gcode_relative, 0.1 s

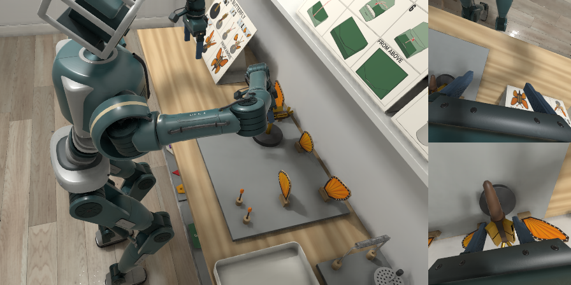R 579 -94 138, 38 -2 -92, 9 100 1, 54. L 380 182 280, 0 0 -100, 0 100 0, 110. Base. Camera -55 -879 1003, 33 60 -73, 92 -38 10

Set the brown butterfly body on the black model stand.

T1 G91 G1 X0.1 Y0.0 Z-1.3 A0.0 B0.0 C0.0 S44.8
